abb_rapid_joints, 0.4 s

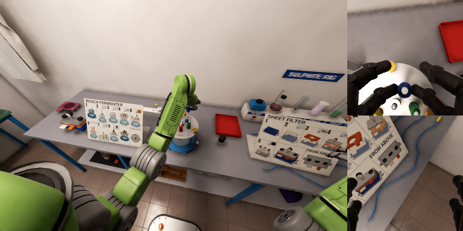R joints 49 -5 80 62 132 127 -130, 425 -612 1119, 33 -47 -82, -82 -57 0, 126, tips 18 -74 147, 18 74 147, -18 74 147, -18 -74 147. L joints -17 11 74 44 137 118 -124, 663 40 1118, 55 -9 -83, -16 -99 0, 38, tips 18 27 147, 18 -27 147, -18 -16 145, -18 15 145. Torso joints 722. Base. Camera 113 15 1572, 69 15 -70, 21 -98 0
T_ROB_R: MoveAbsJ [48.7,-5.2,80.0,61.5,131.5,126.6,-130.3], vmax, fine, tool0;
T_ROB_R: g_MoveTo 126.1;
T_ROB_R: Set_thumb [18.4,-73.9,146.7];
T_ROB_R: Set_index [18.4,73.7,146.7];
T_ROB_R: Set_middle [-18.4,73.7,146.7];
T_ROB_R: Set_ring [-18.4,-73.7,146.7];
T_ROB_L: MoveAbsJ [-16.7,11.1,73.8,44.2,136.5,117.6,-123.7], vmax, fine, tool0;
T_ROB_L: g_MoveTo 37.6;
T_ROB_L: Set_thumb [18.3,26.6,146.8];
T_ROB_L: Set_index [18.4,-27.0,146.8];
T_ROB_L: Set_middle [-18.4,-16.0,145.3];
T_ROB_L: Set_ring [-18.4,15.4,145.3];
Set_torso [721.9];
Set_base [0.0,0.0,0.0];

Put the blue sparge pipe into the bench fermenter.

T_ROB_R: Set_thumb [18.4,-73.8,146.7];
T_ROB_R: Set_index [18.4,73.6,146.7];
T_ROB_R: Set_middle [-18.4,73.6,146.7];
T_ROB_R: Set_ring [-18.4,-73.6,146.7];
T_ROB_L: MoveAbsJ [-16.8,5.5,68.7,49.1,141.0,109.1,-118.8], vmax, fine, tool0;
T_ROB_L: g_MoveTo 37.2;
T_ROB_L: Set_thumb [18.3,26.5,146.8];
T_ROB_L: Set_index [18.4,-26.2,146.8];
T_ROB_L: Set_middle [-18.4,-0.5,138.6];
T_ROB_L: Set_ring [-18.4,0.2,138.6];
Set_base [0.1,0.0,0.0];
